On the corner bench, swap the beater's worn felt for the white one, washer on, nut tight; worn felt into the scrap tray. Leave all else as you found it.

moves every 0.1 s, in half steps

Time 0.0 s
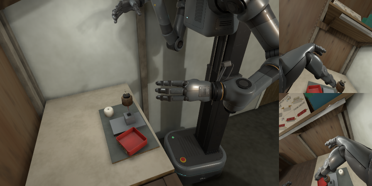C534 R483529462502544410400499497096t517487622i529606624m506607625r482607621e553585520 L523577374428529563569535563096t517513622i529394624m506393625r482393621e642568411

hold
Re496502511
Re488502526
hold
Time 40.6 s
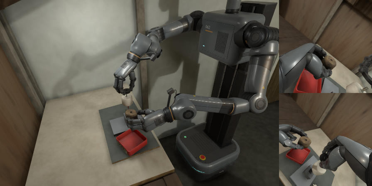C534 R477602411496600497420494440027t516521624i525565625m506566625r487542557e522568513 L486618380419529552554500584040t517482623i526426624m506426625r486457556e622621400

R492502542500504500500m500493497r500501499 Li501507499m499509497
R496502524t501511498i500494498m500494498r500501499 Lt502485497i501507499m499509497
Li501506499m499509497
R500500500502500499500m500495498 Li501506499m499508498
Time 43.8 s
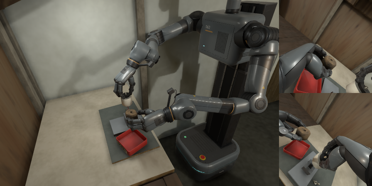C534 R475611415496600497419495441027t517521624i525565625m506566624r486543556e522574518 L486618380419529552554500584040t517482623i526426624m506426624r486457556e622621401

Rt500508499i500496499m500496499 Li501506500m499508498
R502500499t500502500i500499500m500499500 Li501506500m499509498
Rt500499500i500501500m500501500 Lt501485498i501507499m499509498
Ri500501500m500501500 Li501507499m499509498
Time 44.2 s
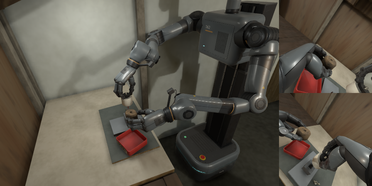C534 R475611415496600497419495441030t517520624i525566625m506566625r486543556e522574518 L486618380419529552554500584040t517482623i526425625m506426625r486457556e622621401

Rt500499500i500502500m500502500 Li501507499m499509498
Rt500498500i500503500m500503500 Li501506499m499508498
Rt500494500i501508500m500507500r500499502 Li501506499m499508497
R501500502t500494500i501509500m500507500r500499505 Li501506499m499508497
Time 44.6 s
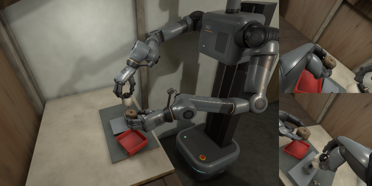C534 R475611415496600497419495441039t517516624i526572625m506572625r487542557e522574518 L486618380419529552554500584040t517483623i526426625m506426624r486457556e622621401

Rt500495500r500499505 Li501506499m499508497
Rt500499500m500503500r500499505 Li501506499m499508498
R500496500t500503500r500499505 L500500500497502499500i501506499m499508498
R500478500t500504500r500499505 L497508499488506493500i501506499m499508498
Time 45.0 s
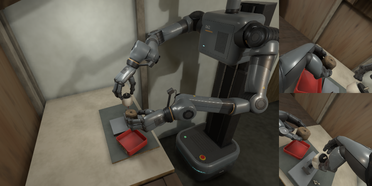C534 R475611415496600497419495441045t517515624i526576625m506576625r487541564e522574518 L486619380420531552555501584040t517483623i526426625m506426624r486457556e623621400

R500458504 L493516499477510485500i501506499m499508498
R497446517500506500500t500502500 L491522500470512479500i501506499m499508498
R494450537500514500500 L491524500466514477500i501506499m499508498
R491476558501522497500 L492524502464516478500i501506499m499508498
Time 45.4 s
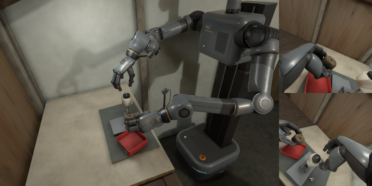C534 R474601420495600497415495447043t517517624i526576625m506576625r487540567e520571521 L484624380432554549564511576040t517483623i526426625m506426624r486457556e621616392

R490510570501526497500 L492524502464516478500i501506499m499508498
R491544558501520497500 L491526500463516476500i501506499m499508498
R494568541501512497500e503528534 L489524501463516476500i501506499m499509498
R495580527502506499500e506528526 L488526499466516477500i501507499m499509498
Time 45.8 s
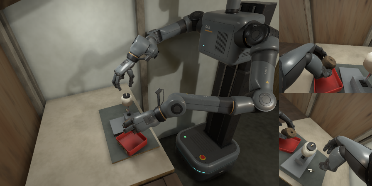C534 R473611432497600498409496459043t517517624i526576625m506576625r487540567e520575530 L482631380449577539575518564040t517483623i526426625m506426625r486457556e616608385

R495582518e508532516 L489526501466514477500i501507499m499509497
R497584513e511534513 L490526503464514478500i501506499m499508497
R499584512e512534510 L489526505464516478500i501506499m499508497
R499584512e513534509 L488526504463516476500i501506499m499508498
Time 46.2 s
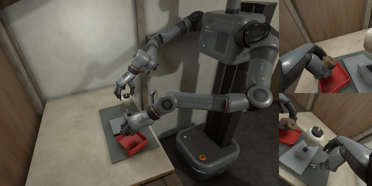C534 R472627434497600499409497459043t517517624i526576625m506576625r487540567e522582533 L481637380464590523583520551040t517483623i526426624m506426624r486457556e609602382

R497582513e512532507 L490530503467514478500i501506499m499508498
R498578510 L494542501479510486500i501506499m499508498
R498570510 L498552501489504492500i501506499m499508498
R499554507 L499546503i501506499m499508498
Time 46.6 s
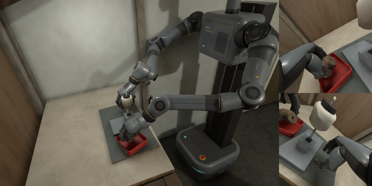C534 R472644437497600499409497459043t517517624i526576625m506576625r487540567e525589534 L480646379477597509589517542040t517483623i526426624m506426624r486457556e603600384

R500534504 L501534502i501506499m499508498
R501518502 L500516500i501506499m499508498
Li501506499m499508498
Li501506499m499508498
Li501507499m499509498
Li501507499m499509498
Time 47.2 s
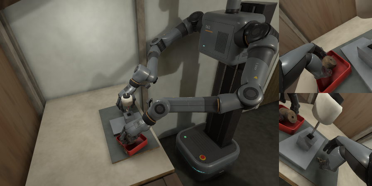C534 R472649437497600499409496459043t517517624i526576625m506576625r487540567e526591534 L480651380477597509589517542040t517483623i526426624m506426624r486457556e603602385

R500498500e508516498 Li501506499m499508497
Re520532495 Li501506499m499508497
Re525538492 Li501506499m499508497
R498500501e520528495 Li501506499m499508498
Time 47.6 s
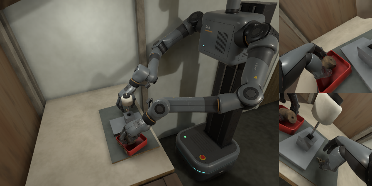C534 R472649437497600499409497458043t517517624i526577625m506576625r487540567e530597533 L480651380477597509589517542040t517483623i526426624m506426624r486457556e603602385

Re510514497 Li501506499m499508498
Li501506499m499508498
R501500502 Li501506499m499508498
Li501506499m499508498
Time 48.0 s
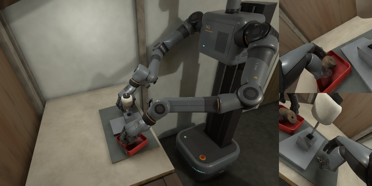C534 R472649437497600499409497459043t517517624i526576625m506576625r487540567e531598532 L480651380477597509589517542040t517483623i526426624m506426624r486457556e603602385

Li501506499m499508498
R500504500500494500500t500505500i499494500m500495500 Lt501491499i501504500m499505499
R498514501500480500500 Lt500499500i500501500m500501500
R499524503499472498500t500505500i499494500m500495500 Lt500501500i500499500m500499500
